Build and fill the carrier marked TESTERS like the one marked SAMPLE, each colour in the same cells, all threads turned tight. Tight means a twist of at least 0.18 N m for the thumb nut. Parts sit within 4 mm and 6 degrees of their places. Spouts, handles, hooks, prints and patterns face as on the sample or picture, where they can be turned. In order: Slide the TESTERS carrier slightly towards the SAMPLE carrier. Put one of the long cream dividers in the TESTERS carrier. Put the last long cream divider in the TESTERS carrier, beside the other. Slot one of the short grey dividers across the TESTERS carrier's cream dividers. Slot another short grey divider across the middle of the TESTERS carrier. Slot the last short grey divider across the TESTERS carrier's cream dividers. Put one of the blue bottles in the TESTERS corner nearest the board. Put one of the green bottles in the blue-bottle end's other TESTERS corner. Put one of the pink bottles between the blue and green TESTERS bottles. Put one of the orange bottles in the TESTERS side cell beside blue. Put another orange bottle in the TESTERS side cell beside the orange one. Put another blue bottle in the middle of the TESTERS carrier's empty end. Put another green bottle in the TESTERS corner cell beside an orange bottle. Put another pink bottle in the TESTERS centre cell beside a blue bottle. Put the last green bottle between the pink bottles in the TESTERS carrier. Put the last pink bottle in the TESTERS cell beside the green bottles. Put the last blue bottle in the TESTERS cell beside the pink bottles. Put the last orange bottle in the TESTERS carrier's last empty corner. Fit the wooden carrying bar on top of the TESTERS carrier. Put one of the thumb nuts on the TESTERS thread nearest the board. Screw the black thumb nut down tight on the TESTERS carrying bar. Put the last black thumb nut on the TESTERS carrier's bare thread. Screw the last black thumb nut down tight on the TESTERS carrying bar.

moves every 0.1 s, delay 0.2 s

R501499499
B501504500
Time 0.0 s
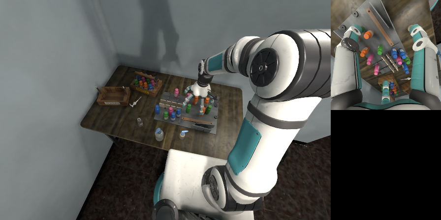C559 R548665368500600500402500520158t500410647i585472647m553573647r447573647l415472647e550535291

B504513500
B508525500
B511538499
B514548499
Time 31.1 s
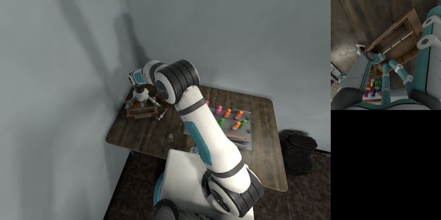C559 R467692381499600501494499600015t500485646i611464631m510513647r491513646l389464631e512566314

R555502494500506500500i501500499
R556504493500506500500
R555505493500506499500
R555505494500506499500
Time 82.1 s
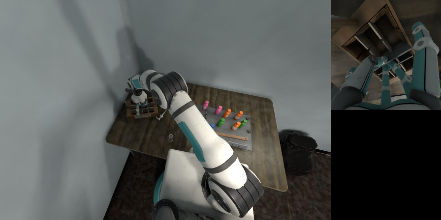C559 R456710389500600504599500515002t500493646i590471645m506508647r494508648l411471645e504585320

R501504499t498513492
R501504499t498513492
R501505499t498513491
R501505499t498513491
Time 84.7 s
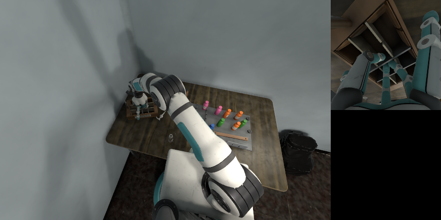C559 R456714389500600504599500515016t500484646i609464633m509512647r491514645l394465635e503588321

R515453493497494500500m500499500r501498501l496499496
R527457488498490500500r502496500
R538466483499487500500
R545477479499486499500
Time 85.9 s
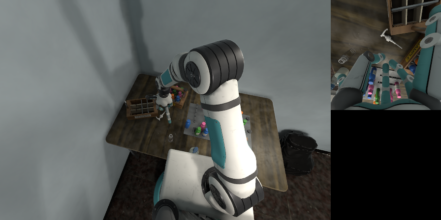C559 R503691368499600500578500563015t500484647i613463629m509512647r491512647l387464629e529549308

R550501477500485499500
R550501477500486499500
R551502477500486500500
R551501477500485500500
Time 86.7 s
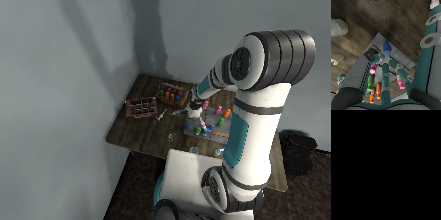C559 R543692350500600501546500589015t500484647i613463629m509512647r491512647l387464629e547541301

R551501477500489499500
R551501477500493499500
R550502477
R550501477
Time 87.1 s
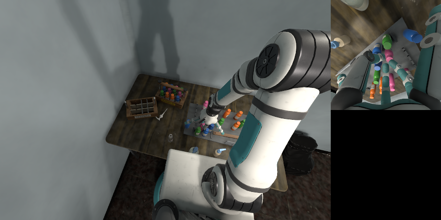C559 R567693339500600501528499596015t500484647i613463629m509512647r491512647l387464629e560538296

R551501478
R551501478
R551502477
R551503477
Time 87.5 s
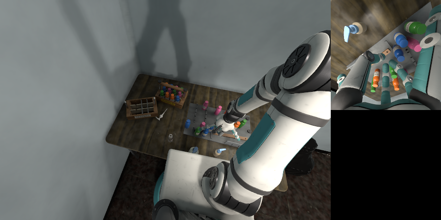C559 R589694330500600501528499596015t500484647i613463629m509512647r491512647l387464629e571538293

R551504478
R548511479
R543518481
R531524487499500500500
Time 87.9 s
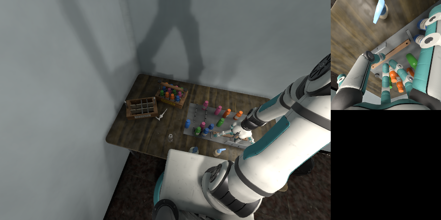C559 R607696322500600501528499596015t500484647i613463629m509512647r491512647l387464629e580540290

R518526493
R507518497
R501507499
hold
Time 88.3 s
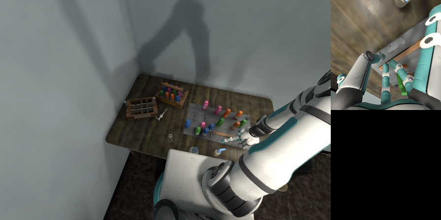C559 R618707316499600500528500596015t500484647i613463629m509512647r491512647l387464629e593548293

hold
R500499499
hold
hold
R499500499
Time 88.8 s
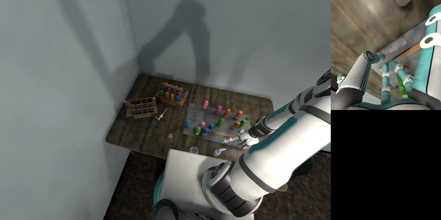C559 R619707317500600500528500596015t500484647i613463629m509512647r491512647l387464629e594548293

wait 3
R500508500
R499517500
R499520500
R500516500
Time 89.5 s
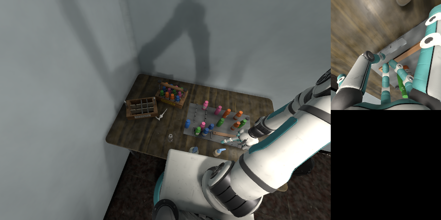C559 R618708317500600500528500596015t500484647i613463629m509512647r491512647l387464629e595549294

R500509499
hold
hold
hold
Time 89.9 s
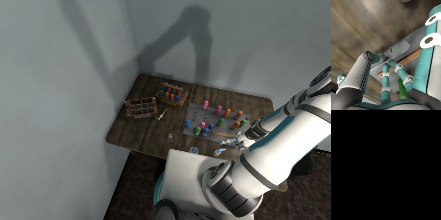C559 R618715317500600500528500596015t500484647i613463629m509512647r491512647l387464629e598555297

Rt500502500m498498500r502498500
Rt500505500m496496500r504495500
Rt500505500m496495500
Rt500505500m496495499r504495499
Rt500505500m495494501r505494501
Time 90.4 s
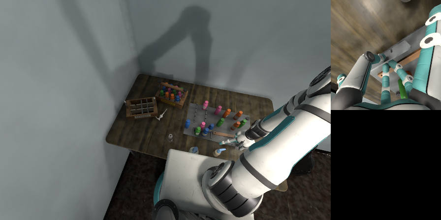C559 R618715317500600500528500596009t500487647i613463629m508510647r493510647l387464629e598555298

Rm495494501r505494501
Rt500505496i499500501m495495495r504495495l501500501
Rt500510492i496501504m493491490r507491490l504501503
R500498499t500514489i494502505m490489487r510489487l507502506
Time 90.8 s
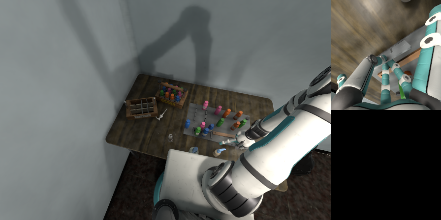C559 R618715317500600500528500596004t500490648i613463629m507507651r494507651l387464629e598555298

R500488500t500513492i493502506m491489490r509489490
R498476500i494502505l506502505
R491464503500498499500i494502505l506502505
R481457506500496499500i494502505l506502505
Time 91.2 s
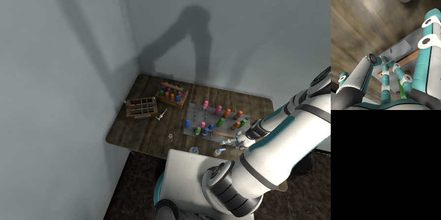C559 R618714317500600500528500596002t500493645i607465634m506507647r494507647l393465634e597553296

R469461511500493500500l506502504
R460470515500489501500
R455480518500486501500
R452486519500485500500l504501502
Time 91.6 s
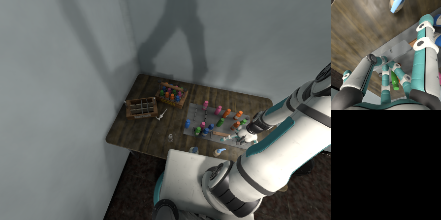C559 R611698320501600500522500597002t500493645i601467639m506507647r494507647l399467639e584541290

R451489519500484500500l505501503
R451491519500483501500
R450492519500483501500l504501502
R450491520501484501500
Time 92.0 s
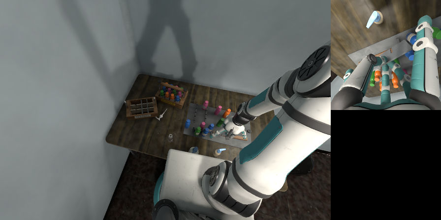C559 R591691328501600500501500600002t500493645i600467640m506507647r494507647l404469642e570536289

R450491520501484501500
R451491520500483501500l502501501
R451492520500483501500
R451492520500483501500
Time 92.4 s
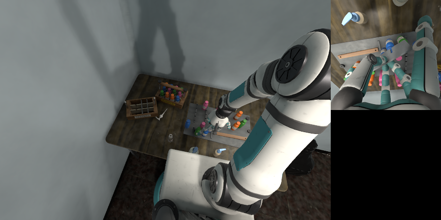C559 R570687337501600500477500597002t500493645i600467640m506507647r494507647l408470644e559535289

R451491519500484501500
R451491520500484501500
R451491520500483501500
R451492520500483501500
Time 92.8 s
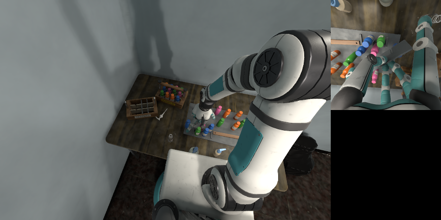C559 R549683345501600500453501588002t500493645i600467640m506507647r494507647l409471645e550535290

R451491519500484501500
R451491519500484501500
R451491519501483501500
R452491519500483501500
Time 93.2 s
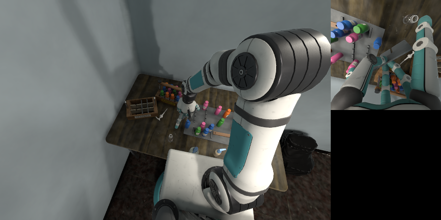C559 R528680354501600500433501574002t500493645i600467640m506507647r494507647l410471645e542537293

R452490519500484501500
R452491519500484501500
R451492519500484501500
R451493519500483501500
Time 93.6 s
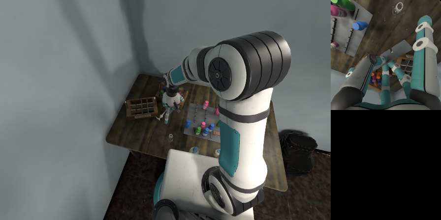C559 R504676364501600500415501553002t500493645i600467640m506507647r494507647l410471645e531542298

R451494519501483501500
R451496519501484501500
R451499519500484501500
R452503519500484500500
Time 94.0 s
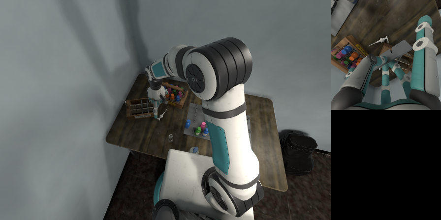C559 R483673372501600500405501531002t500493645i600467640m506507647r494507647l410471645e522549303

R452508519501484500500
R453513518501484501500t500512493m490489492r510489492l501500500
R457521517500484501500
R462529515500486501500
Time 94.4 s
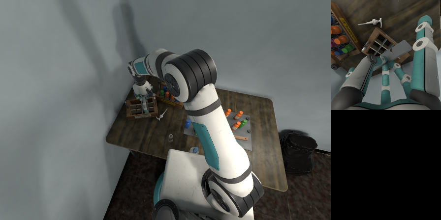C559 R464675380501600500401501510002t500493645i600467640m506507647r494507647l410471645e513558309

R471537511501489501500
R480541508501492501500
R490537504501495501500
R496529501
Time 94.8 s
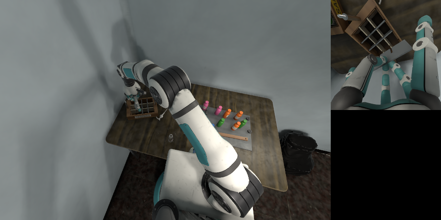C559 R448688387501600500401501489002t500493645i600467640m506508648r494508648l411471645e503577315

R499515499
R501505499
R501499499
R501499499500500500500
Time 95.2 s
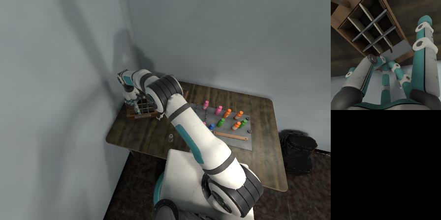C559 R444701388500600500401500485002t500493645i600467640m506508648r494508648l411471645e500587318

hold
hold
hold
hold
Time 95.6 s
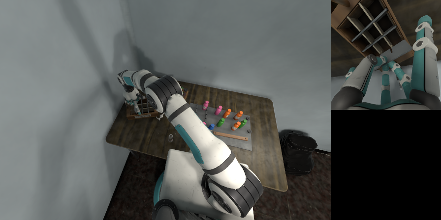C559 R444701388500600500401500485002t500493645i600467640m506508648r494508648l411471645e500587318

R502498498
hold
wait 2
R500499499502500501500
R499501498504499502500
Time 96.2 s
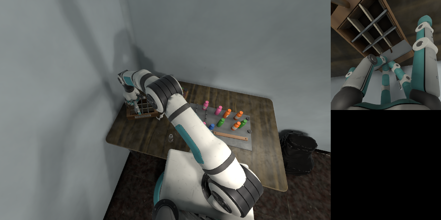C559 R445701388500600500401500485002t500493645i600467640m506508648r494508648l411471645e500587318

R499502497505498503500
R500503498
R501504499
R501504498
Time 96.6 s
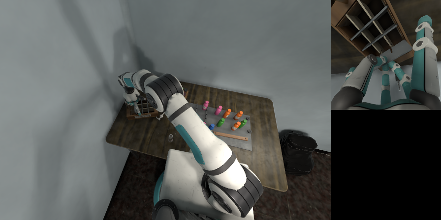C559 R444702388497600505401498483002t500493645i600467640m506508648r494508648l411471645e500584317

R501503496
R501503497498501499500
R501503499497501499500
R502504501497500500500
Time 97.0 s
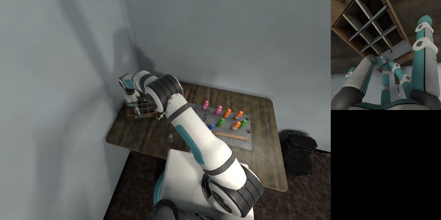C559 R444704387498600504401499484002t500493645i600467640m506508648r494508648l411471645e500586318

R502503501497500500500
R502503501
R503503501499500500500
R503503500
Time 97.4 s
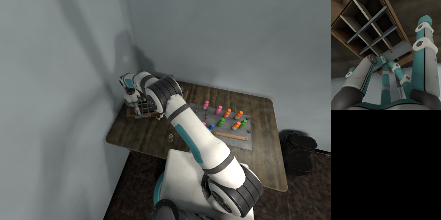C559 R444706388498600500401498484002t500493645i600467640m506508648r494508648l411471645e500589319

R502504499
R501505499
R501505499
R501504499
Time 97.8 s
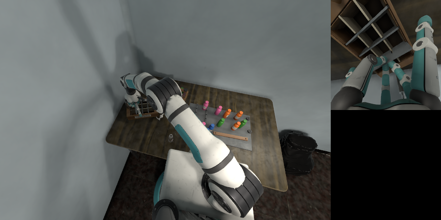C559 R445708388498600500401498484002t500493645i600467640m506508648r494508648l411471645e500591320

R501503499
R501504499
R501505499
R501505499
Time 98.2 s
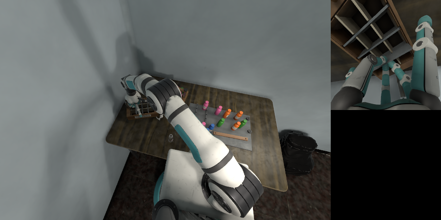C559 R445711388498600500401498484002t500493645i600467640m506508648r494508648l411471645e499593320

R501504499
R501504499
R501504499
R501505499
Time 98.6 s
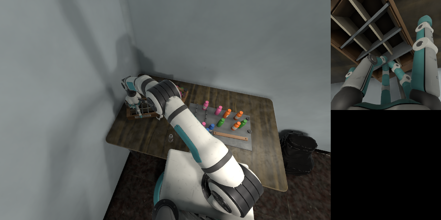C559 R445713388498600500401498484002t500493645i600467640m506508648r494508648l411471645e499595321

R501504499
R501504499
hold
hold
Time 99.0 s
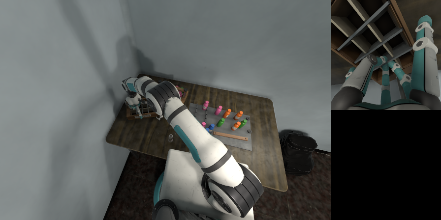C559 R445716388498600500401498484002t500493645i600467640m506508648r494508648l411471645e499597321

hold
Rt500506496m495494496r505494496
Rt500501500m500499500r501500500
Rt500499500m500501500r500501500
Rm500501500r499501500
Rt500499499m500500499
Rm500501499r499501499
R500499499t500495500i501500499m502503499r496504499l498500499
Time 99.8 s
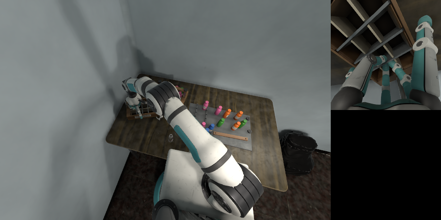C559 R445716388498600500401498484006t500491646i600467640m507509649r493509648l411471645e499597321

Rt500494501i507498495m502504499r495505499l488496493
Ri510497492m502503499r495506499l484495491
Rl485495490
R501493499i507498494r495505501l488496491
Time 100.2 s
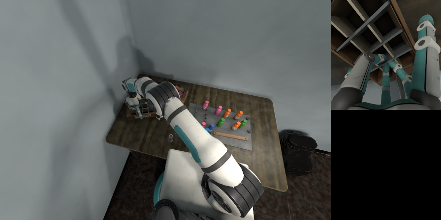C559 R445716388498600500401498484011t500486646i603467638m508511647r493510645l405469642e499597321

R501482499i505498496r495504502l495498495
R501468499500500499500r496502502l492498493
R501457498500500498500r501499501
R500451498i501500499m499500500r502497501l494498494
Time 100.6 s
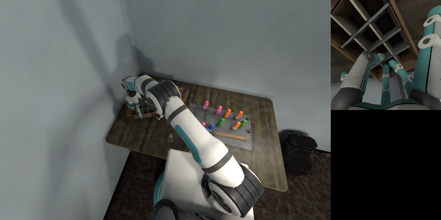C559 R445711388498600500401498484018t500485646i612464630m510513647r489515646l393465634e499594320

R500450498r503497500l498499498
R501452499i502499498l499499499
R501455498l498499498
R501467498l499500499
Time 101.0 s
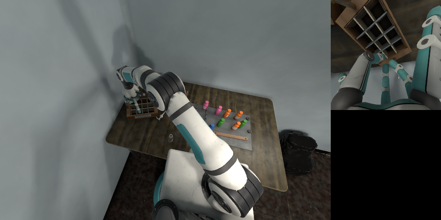C559 R445689388500600500401500484016t500484646i611464631m509513647r490513647l388464630e502580316

R500484499i501500499
hold
R501499499
Ri502500498
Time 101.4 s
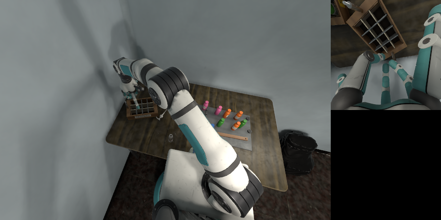C559 R445680388500600500401500484015t500485646i612464630m509513647r491512647l388464630e503576315

hold
Rt500496502i501500499m503503502r498503502l501500501
Rt500478507i495501504m513517506r487518506l507502506
Rt500454507i485505510m529539506r472539506l517505512
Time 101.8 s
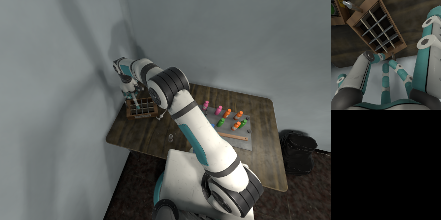C559 R445680388500600500401500484016t500484647i611464631m509513647r491513647l387464629e503575315

Rt500444502i480506513m538551500r464550501l523508515
Rt500449495i484505509m533545494r467545494l520507512
Rt500467492i492503503
Ri498501500
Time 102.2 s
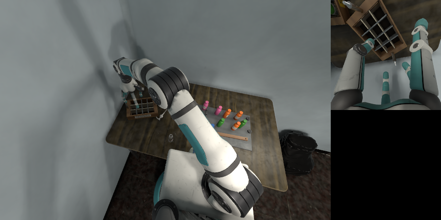C559 R445680388500600500401500484132t500426652i589471647m544560652r457559652l408470644e503575315

Ri501499498
Rt500498499i503499497r499502499
Ri504499497l501500500
Rt500501500i503499497
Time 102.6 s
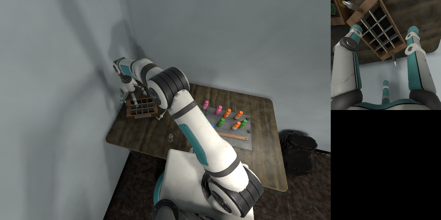C559 R445680388500600500401500484158t500410647i582473650m553572647r447572647l414472647e503575315

R508500496t500507500i500500497m498497500r502497500l504501500
R520500491t500510500i496501497m496494500r504494500l507502500
R534501485t500512500i493502498m494492500r506492500l509503500
R544501481t500510500i493502499m494492500r506491500l510503500
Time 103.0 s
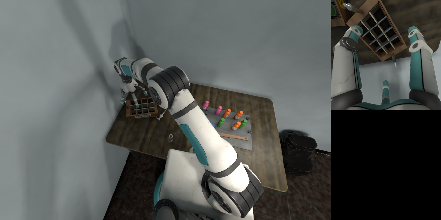C559 R447681387500600500401500484158t500414647i581474649m552571647r448571647l417473647e504575314

R549502479t500507500i492503499m494492500r506491500l510503500
R550502479t500505500i491503499m493491500r507491500l510503499
R550502479t500504500i491503500m493491500r507491500l510503500
R550502479t500505500i490503500m493491500r507491500l510503500
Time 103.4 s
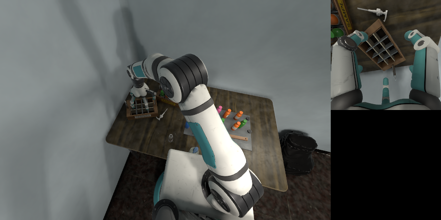C559 R468682379499600500401499484130t500427647i570477647m543559647r457559647l431477647e514559310

R549502479500499499500t500506500i490503500m494492500r507491500l510503500
R549503479t500507500i490503500m494491500r507491500l511503500
R550503479t500508500i490503500m493491500r507491500l511503500
R550503479t500508500i489504500m493491500r507490500l511504500
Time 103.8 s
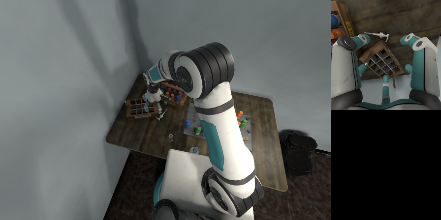C559 R489683370500600500401500483108t500434647i559481647m536549647r465548647l442481647e524549305

R550502478t500508500i489504500m493491500r507490500l511504500
R550502478t500508500i489504500m493491500r507490500l511504500
R549502479t500509500i489503500m493490500r507490500l511504500
R549503479t500510500i489503500m493490500r507490500l511504500
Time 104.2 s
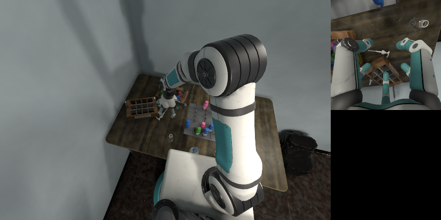C559 R510685361500600500401500483084t500444647i546485647m528538647r473537647l455485647e533543301

R550503479t500511500i488504500m493490500r507490500l511504500
R550503479t500511500i488504500m493490500r507490500l512504500
R549503479t500511500i488504500m493490500r507490500l512504500
R549502479t500511499i489504499m496495499r504495499l506502499
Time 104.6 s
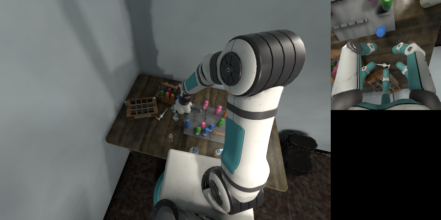C559 R531687353500600500401500483056t500457647i533489647m520527647r481526647l468490647e543539297

R550502479t500511499i494502499m496495499r503496499l506502499
R550503479500499500500t500511500i495502500m497496500l504501500
R549504479t500506501i499500500m499499500l501500500
R547505480t500502499i492503497m496494497r505494497l507502497
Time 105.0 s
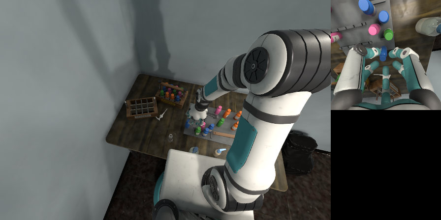C559 R549688345500600500401500483039t500469646i524492647m515521647r486520646l475492647e549537294

R538510483t500501500i499500500m500499500r500499501l502500500
R526517488t500504500r500500501
R514515494t500504499i497501499m498498499r501498499l502501499
R506507498500500499500t500509496i488504494m492490494r507490494l512504494
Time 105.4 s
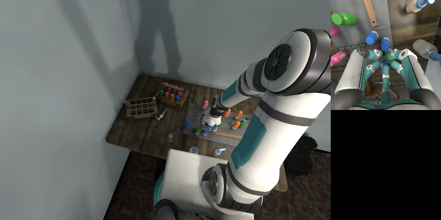C559 R567693337499600500402499482031t500474646i520493646m513518646r487517646l479493646e560538295

Rt500502500i501500500m500501500r499501500l499500500
Rt500502499i499500499m499498499r501499499l502501499
Rt500497502i508497503m505506503r496506503l493498503
Rr497504502
